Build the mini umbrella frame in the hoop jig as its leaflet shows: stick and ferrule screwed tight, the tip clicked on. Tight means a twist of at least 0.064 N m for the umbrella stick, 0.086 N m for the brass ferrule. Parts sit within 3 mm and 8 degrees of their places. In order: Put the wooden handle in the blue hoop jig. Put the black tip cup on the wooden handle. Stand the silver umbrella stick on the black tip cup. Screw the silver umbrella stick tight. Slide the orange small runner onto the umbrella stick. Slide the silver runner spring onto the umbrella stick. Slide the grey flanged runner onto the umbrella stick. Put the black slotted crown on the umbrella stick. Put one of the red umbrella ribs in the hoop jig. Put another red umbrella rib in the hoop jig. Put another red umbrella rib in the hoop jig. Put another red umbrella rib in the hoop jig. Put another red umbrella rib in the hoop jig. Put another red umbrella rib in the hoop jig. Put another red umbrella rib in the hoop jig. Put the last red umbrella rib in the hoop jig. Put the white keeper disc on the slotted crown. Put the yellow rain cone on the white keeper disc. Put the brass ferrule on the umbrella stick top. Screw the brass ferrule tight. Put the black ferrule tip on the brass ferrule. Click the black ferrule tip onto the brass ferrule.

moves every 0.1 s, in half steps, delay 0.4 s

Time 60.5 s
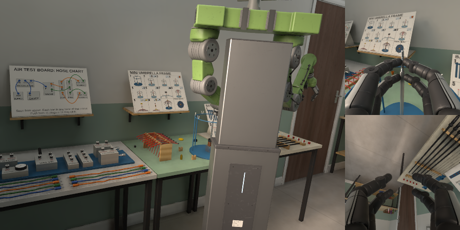C512 R715545665531588534416509554040t518472647i518527646m482527646r482473646e658545605 L577579688421500561561501579000t518507646i518492646m482490646r482510647e569551606

Lt500507500i500494500m500494500r500505500
Lt500512499i500488500m500489500r500510499
Lt500511499
Lt500507500m500494501r500507500
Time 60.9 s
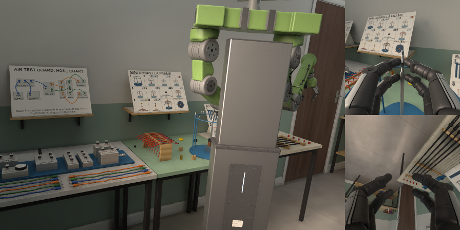C512 R715545665531588534416509554040t518472647i518527646m482527646r482473646e658545605 L577579688421500561561501579004t518509647i518490646m482488646r482512647e569551606

Lm500498500
hold
Li500499501
hold
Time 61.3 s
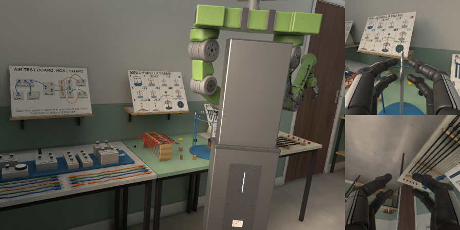C512 R715545665531588534416509554040t518472647i518527646m482527646r482473646e658545605 L577579688421500561561501579023t518520646i518481646m482479646r482520646e569551606

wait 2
L496496498
L496490498503498498500
L493480500506496494500
L481460504516490484500
L467442510527484475500
L456430519535478468500
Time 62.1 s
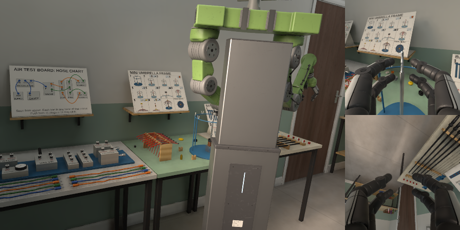C512 R715545665531588534416509554040t518472647i518527646m482527646r482473646e658545605 L577579688421500561561501579030t518523647i518477647m482477646r482523647e568551606

L446428522539474463500
L448430521539474461500
L456440519539474461500
L468458512538472462500
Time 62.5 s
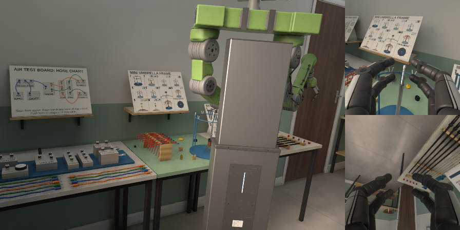C512 R715545665531588534416509554040t518472647i518527646m482527646r482473646e658545605 L574573689418502558557490581030t518523647i518477647m482477646r482523647e567550606

L478478506539470463500
L485488502539468463500
L487494501538468462500
L487496501538468462500
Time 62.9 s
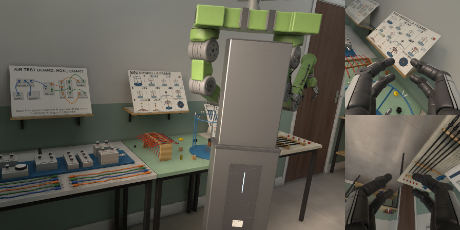C512 R715545665531588534416509554040t518472647i518527646m482527646r482473646e658545605 L563558694410513542531450581030t518523647i518477647m482477646r482523647e565546612

L487496501538468462500e498470524
L486496499536470463500
L487494498535470461500
L487496498537470460500
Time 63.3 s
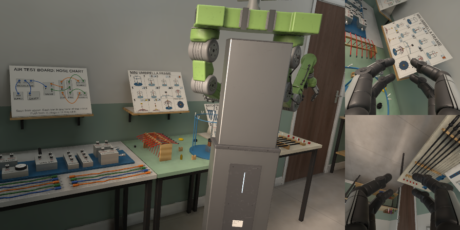C512 R715545665531588534416509554040t518472647i518527646m482527646r482473646e658545605 L559555694408528527497425566030t518523647i518477647m482477646r482523647e567542618

L486496499538468462500
L485496497536468463500
L486496496536468463500
L487496498535466465500
